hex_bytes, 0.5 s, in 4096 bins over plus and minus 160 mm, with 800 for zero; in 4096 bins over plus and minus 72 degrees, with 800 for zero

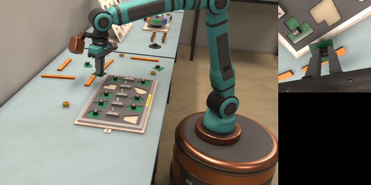R -138 578 1363, 0 100 1, -48 1 -88, 15. Camera 647, 3 44 90, 100 -6 0

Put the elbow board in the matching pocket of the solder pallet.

A868E98677F7802661FFF
